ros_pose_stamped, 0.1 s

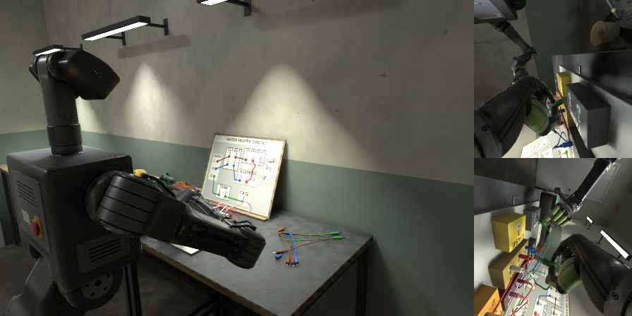R 485 197 140, 83 35 -43, -34 94 10, 3, tips 17 32 106, 19 54 108, 7 45 63, -10 43 56, -22 41 51. L 451 330 81, 70 -48 -53, 49 86 -12, 2, tips 18 -34 107, 19 -55 109, 7 -45 63, -10 -42 56, -22 -42 51. Base. Camera -227 -735 564, 72 67 -21, 68 -74 -4
right_pose: {position: {x: 0.4851, y: 0.1973, z: 0.1401}, orientation: {x: -0.117, y: 0.838, z: 0.135, w: 0.515}}
right_gripper: {position: 0.0028}
right_thumb: {thumb_x: 0.0165, thumb_y: 0.0316, thumb_z: 0.1060}
right_index: {index_x: 0.0188, index_y: 0.0539, index_z: 0.1080}
right_middle: {middle_x: 0.0066, middle_y: 0.0450, middle_z: 0.0634}
right_ring: {ring_x: -0.0098, ring_y: 0.0433, ring_z: 0.0563}
right_little: {little_x: -0.0219, little_y: 0.0413, little_z: 0.0510}
left_pose: {position: {x: 0.4511, y: 0.3300, z: 0.0815}, orientation: {x: 0.196, y: 0.853, z: -0.176, w: 0.450}}
left_gripper: {position: 0.0017}
left_thumb: {thumb_x: 0.0178, thumb_y: -0.0336, thumb_z: 0.1069}
left_index: {index_x: 0.0188, index_y: -0.0553, index_z: 0.1090}
left_middle: {middle_x: 0.0067, middle_y: -0.0452, middle_z: 0.0628}
left_ring: {ring_x: -0.0104, ring_y: -0.0419, ring_z: 0.0561}
left_little: {little_x: -0.0218, little_y: -0.0418, little_z: 0.0512}
base: {forward: 0.0000, left: 0.0000, turn_left: 0.000}

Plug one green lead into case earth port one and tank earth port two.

right_pose: {position: {x: 0.4849, y: 0.1973, z: 0.1404}, orientation: {x: -0.117, y: 0.839, z: 0.135, w: 0.514}}
right_gripper: {position: 0.0000}
right_thumb: {thumb_x: 0.0159, thumb_y: 0.0329, thumb_z: 0.1050}
right_index: {index_x: 0.0202, index_y: 0.0482, index_z: 0.1045}
right_middle: {middle_x: 0.0066, middle_y: 0.0449, middle_z: 0.0632}
right_ring: {ring_x: -0.0102, ring_y: 0.0432, ring_z: 0.0556}
right_little: {little_x: -0.0216, little_y: 0.0418, little_z: 0.0510}
left_pose: {position: {x: 0.4501, y: 0.3301, z: 0.0791}, orientation: {x: 0.197, y: 0.853, z: -0.176, w: 0.450}}
left_gripper: {position: 0.0005}
left_thumb: {thumb_x: 0.0179, thumb_y: -0.0436, thumb_z: 0.1010}
left_index: {index_x: 0.0208, index_y: -0.0443, index_z: 0.1020}
left_middle: {middle_x: 0.0067, middle_y: -0.0452, middle_z: 0.0627}
left_ring: {ring_x: -0.0104, ring_y: -0.0429, ring_z: 0.0561}
left_little: {little_x: -0.0211, little_y: -0.0409, little_z: 0.0519}
base: {forward: 0.0002, left: 0.0000, turn_left: 0.000}
